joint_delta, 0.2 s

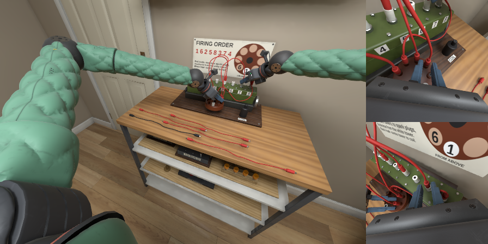R joints 110 32 -110 95 88 -33 24, 929 16 1013, 52 54 -66, 72 -70 0, 21. L joints 110 50 -116 113 81 -27 21, 822 115 935, 49 -59 -64, -77 -64 0, 21. Torso joints 535. Base. Camera 142 37 1305, 70 32 -64, 41 -91 0

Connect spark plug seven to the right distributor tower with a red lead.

R517509511506565461440501 L525513501510572459441500 B500500500
